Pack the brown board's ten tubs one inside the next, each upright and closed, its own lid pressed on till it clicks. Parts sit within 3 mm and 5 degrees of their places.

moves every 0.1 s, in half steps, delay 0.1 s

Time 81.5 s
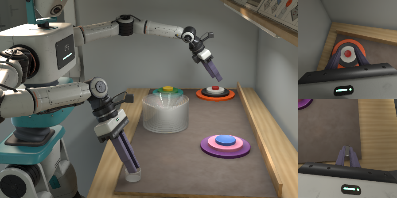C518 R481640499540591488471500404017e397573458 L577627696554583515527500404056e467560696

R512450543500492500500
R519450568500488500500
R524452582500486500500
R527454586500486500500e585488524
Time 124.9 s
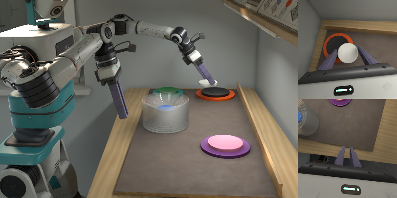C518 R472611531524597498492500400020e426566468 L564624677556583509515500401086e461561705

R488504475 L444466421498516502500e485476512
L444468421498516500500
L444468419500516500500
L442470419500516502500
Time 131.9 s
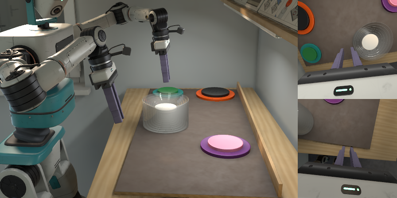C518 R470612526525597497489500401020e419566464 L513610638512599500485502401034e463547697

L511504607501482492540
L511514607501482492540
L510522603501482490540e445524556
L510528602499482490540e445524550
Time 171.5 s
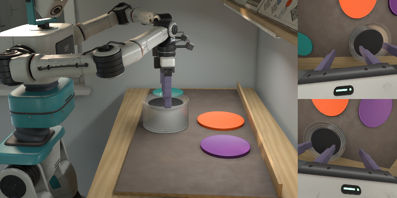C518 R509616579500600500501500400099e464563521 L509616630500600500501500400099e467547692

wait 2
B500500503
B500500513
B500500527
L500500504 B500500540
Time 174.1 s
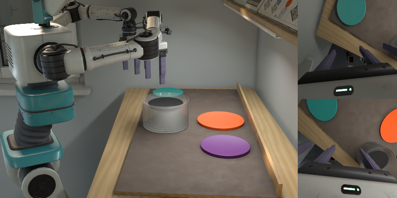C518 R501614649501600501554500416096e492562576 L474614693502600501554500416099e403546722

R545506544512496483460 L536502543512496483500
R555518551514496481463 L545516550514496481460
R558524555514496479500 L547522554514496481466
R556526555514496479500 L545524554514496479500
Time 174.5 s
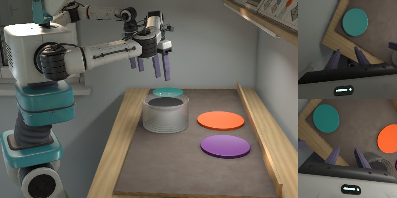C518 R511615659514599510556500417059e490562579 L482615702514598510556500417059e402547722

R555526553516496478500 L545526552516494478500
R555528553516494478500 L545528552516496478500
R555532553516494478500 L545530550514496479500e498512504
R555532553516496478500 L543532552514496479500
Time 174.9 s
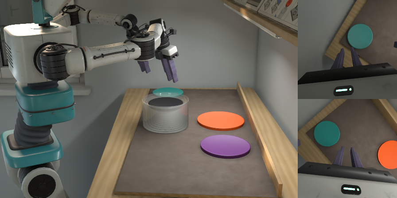C518 R524621671528594521559500419027e489565583 L492621714529593522559501419027e402550724

R553532551516496480500 L543532550514496481500
R549536547514496481500 L539538544512496481500
R542540540512496483500 L534542537512496483500
R529540527509498489500 L523540528509498489500
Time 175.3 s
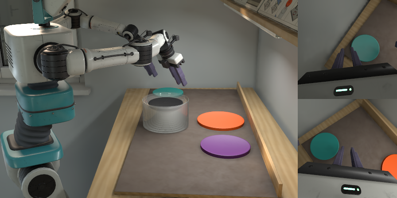C518 R535629681541586531561500421027e486570588 L501629724541586532562500421027e403554724

R515538513505500493500 L512536515503500494500
R507522505 L505520506
L500506502
hold
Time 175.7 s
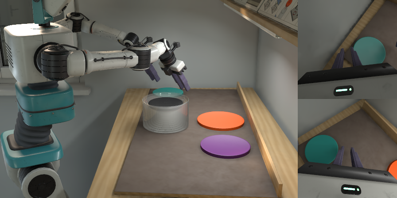C518 R538635684544583534562500421027e485575590 L504635728544583534562499422027e404559724

R500500500
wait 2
R495510509500498500500 L493510507500498500500
R493522515 L487522513
R495534511500498500500 L491534511500498500500
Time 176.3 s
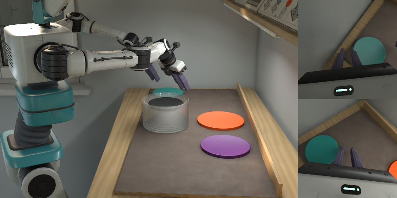C518 R537636685544583535562500422027e484576590 L503636728544583534562499422027e404559725

R498538504 L496540502
R500532500 L500534498
R500522502 L500524498
R495512507 L506512495
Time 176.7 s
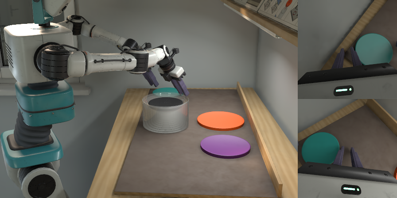C518 R537643686544583535563500422027e482579592 L502643729544583535563499422027e404562725

R489504511 L511504489
R491500511 L509500487
R495500507 L505498493
L504500496
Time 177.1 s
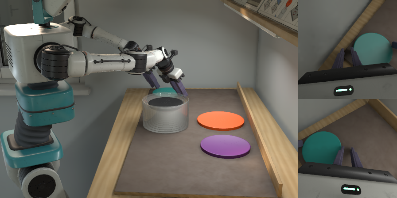C518 R535645688544583535563500422026e481580594 L503645728544583535563499423026e406563724

R496496504 L503496494
R496482498 L501480490
R495464490 L502462482
R493452471500502500500 L502452464500504498500
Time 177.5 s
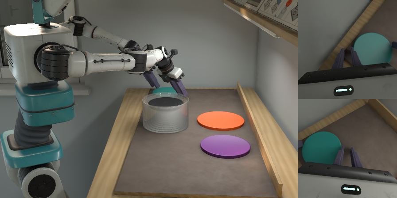C518 R535643688544583535563499422026e481579594 L503644727543583535564500423026e406563724

R489448451 L501448448e507466491
R488450439502502502500 L500448436498504500500
R489452433502502502500 L501450428498506500500
R487452431500504502500e531478423 L499454426
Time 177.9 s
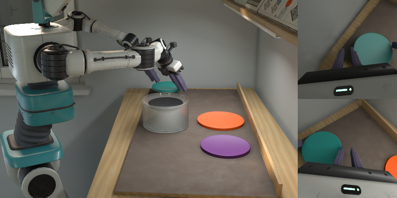C518 R534633678545583534561499421026e489573581 L503633718544583535562500422026e407556723

R487452431500504502500e525482427 L499452426500504498500
R487454429500504502500 L499454426500506500500
R487454427 L501454424498506500500
R487456427500502502500 L501456424498506498500
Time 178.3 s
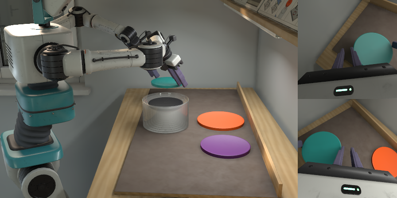C518 R532623662546583532558499419026e495568565 L502623703545583534560501420026e410550719

R489456429502504502500 L499456424498506498500
R487458429500504502500 L499456424498506500500
R487460427500504502500 L498458422498506500500
R487464425500504502500 L500462420498506498500
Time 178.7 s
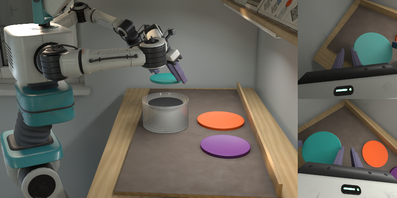C518 R530614645547583531556499417026e497564549 L502614687546583532557500418026e415545714

R486470421500504502500 L500470418498506498500
R486480419500504502500 L500480416
R486490419502504502500 L500490414498506498500
R486496417502504502500 L498496414498508500500e532484453
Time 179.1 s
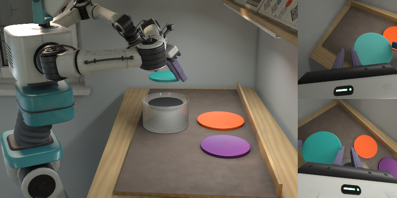C518 R528608627548583529553499415026e495562533 L501608670547583531554500416026e421541706

R486500417500504502500 L497500412
R486502417500504502500 L499502412498506498500
R488504417500504502500 L500504414498506498500
R486506417500504502500 L498504414498506498500
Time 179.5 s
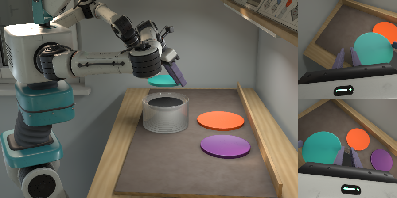C518 R526607608549583527549499413026e490563516 L501608652548583529551500414026e428538695

R486508419500504500500 L498506414498506498500
R486512421500504500500 L498510418498506498500
R487518431 L499518424498506500500
R491528453502502502500 L501528446
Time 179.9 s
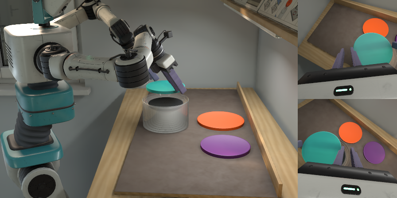C518 R524609590550583525546499411026e480565499 L500609635549583527548500412026e434539683

R494534477 L501534470498504498500
R495524494 L501522486
hold
L501500494
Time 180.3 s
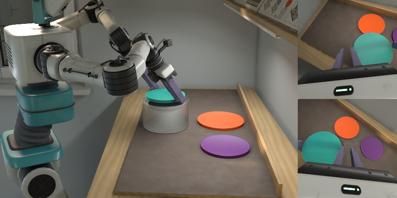C518 R523615583550583525545500411026e474568493 L500615628550583526546500411026e437542677

R496500502
hold
R496502504 L502500496
R498508504 L504506496
R498514502 L503514494
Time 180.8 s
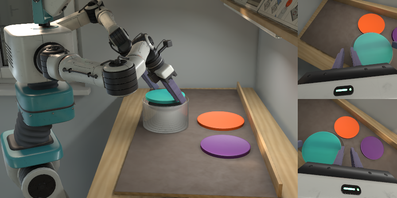C518 R523616583550583525545499411026e474568493 L500616628550583526546500411026e438542677

R498514502 L503514494
R498510502 L502510496
R502504498 L498504502
R503500492 L495500509
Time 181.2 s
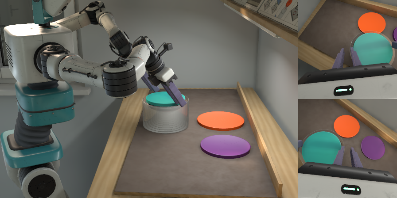C518 R523618582550583525545500411026e474569492 L500618628550583526546500411026e438543677

R503496492 L497494508
R502494496498500502540 L498492504500500502540
R500496500493500513540 L498496498495500513540
R498500500488500523540 L498500498488500523540
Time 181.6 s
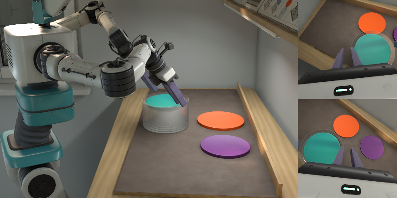C518 R523618581548584524546500411027e473568491 L499617629549584525546500411027e437543679

R496502500486500525540 L500504498485500528540
R494504501487500527540e530484535 L498504496485500528540
R494504501487500527540 L497502494487500527525
R496502500485500528500 L498504496487500527500
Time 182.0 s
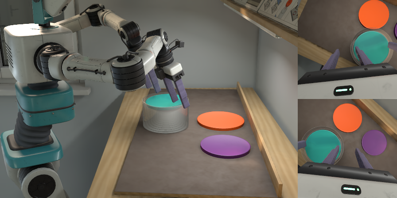C518 R523618581530594516546500411067e480566498 L499618628530594515546500411067e438546681

R496502500485500528500 L498504498486500525500
R496502500486500525500 L498504496486500525500
R494504501486500525500 L498504496487500527500
R494506501486500525500 L498506496486500525500
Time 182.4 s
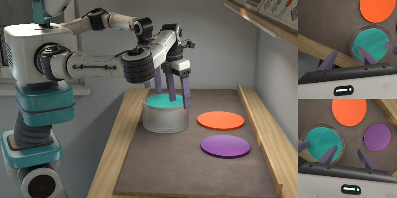C518 R522619581510599505546500411087e486564508 L498619627510599505546500411088e440551679

R498514500492500517500 L500512498491500515500
R500520500 L500520500
R498520498 L498520500
R500516498 L500516500
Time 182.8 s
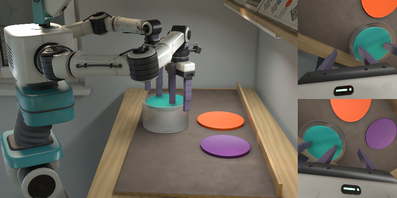C518 R521622581499600500546500411087e490564514 L498622627500600499546499411088e442555677

R500512500
hold
hold
R500508498 L500506500
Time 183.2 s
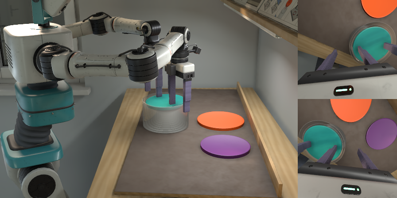C518 R521622581500600501546501411087e489565514 L498622627501600499546498411087e441556678

R500504498 L500504500
R502504500 L502504502
hold
R504506500 L504506502
hold
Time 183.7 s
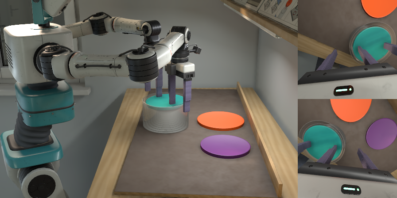C518 R521622581500600501546501411087e489565514 L498622627501600499546499411087e441556678

R504506502 L504506502
L502500502
R502496500 L502496500
R500490498 L500490500
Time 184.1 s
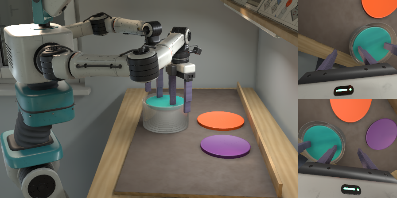C518 R522622582500600500546500411087e490565514 L498623627500600499546499411088e442556677

R498492498 L498492500
R496500498 L494500501
R496510500 L496510500
R498514500 L500514500
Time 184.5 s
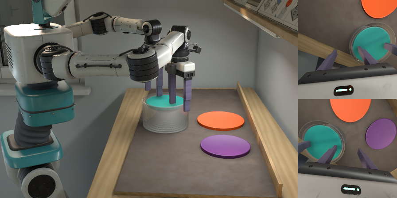C518 R521621581500600500546500411087e489565514 L498621627501600500546499411088e442555677

R500510500
hold
hold
R500510498 L500510500
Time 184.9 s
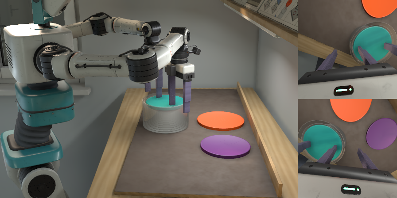C518 R521623581500600501546501411087e489565514 L498623627501600499546499411087e442556678

R500516498 L498516500
R500522498 L498522500
R500526498 L498526500
R500526498
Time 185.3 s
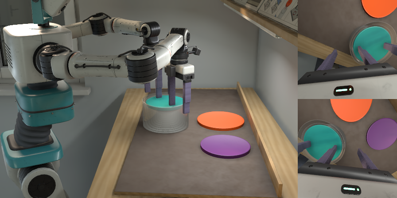C518 R521623581500600502546502411087e489565513 L498623627502600498546497411087e441556679

R500524498
R500518498 L500516500
R502510498 L500508500
R502506498 L500504500
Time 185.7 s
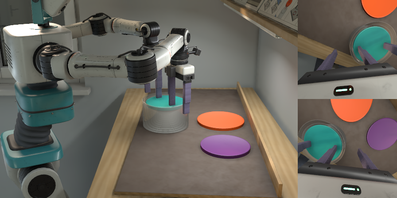C518 R521623581500600502546502411087e489566513 L498623627502600498546497411087e441557679

R502502500 L502500500
R502502500
hold
hold
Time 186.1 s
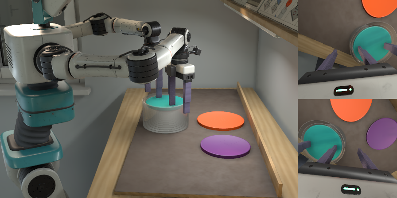C518 R521623581499600501546501411087e489566514 L498623627501600499546499411087e441556678

R500502498 L498502498
R498502496 L498502496
L498502496
hold
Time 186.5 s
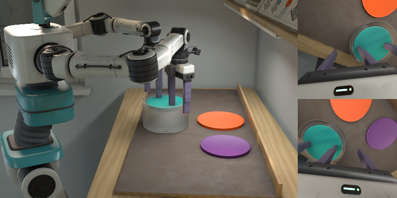C518 R521623581500600501546501411087e489565513 L498623627501600499546499411087e442556678

hold
hold
R500474498 L500474498
R500450498 L500450498
R498460500 L498460502
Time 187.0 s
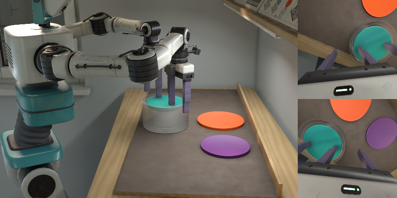C518 R521621581500600500546500411087e489565513 L497621626501600499546499411088e441555677

R498488502 L498486500
hold
hold
B500500499
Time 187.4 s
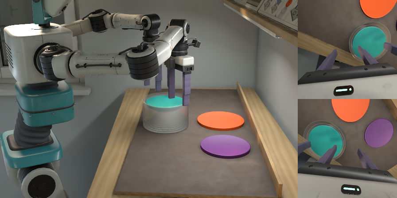C518 R520616581500600500546500411087e489563514 L497616626501600500546499411088e441552677

R500500500 B500500493
B500500483
B500500470
R500500496 B500500458
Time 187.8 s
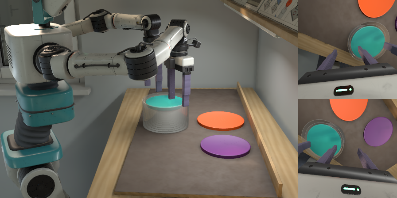C518 R520616578500600500544500410087e487563512 L498616624501600500544499410088e443552675

L500500498 B500500448
B500500440
R500500498 L500500498 B500500434
B500500429
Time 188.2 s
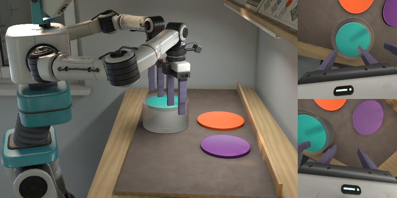C518 R515616556500600500529500404087e473563496 L501616605500600500529499404088e454553665

B500500426
B500500425
B500500427
B500500431
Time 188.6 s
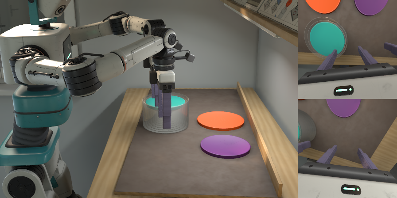C518 R503616527500600500507500400087e448563478 L499616578500600500507500400088e468553647

B500500437
B500500445
R500500502 B500500454
B500500465
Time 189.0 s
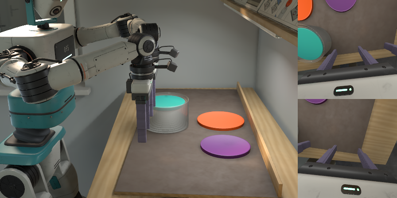C518 R487616505500600500487500401087e423563468 L494616556500600500487500401088e476552629

B500500476
R502500502 L502500502 B500500489
hold
R502500502
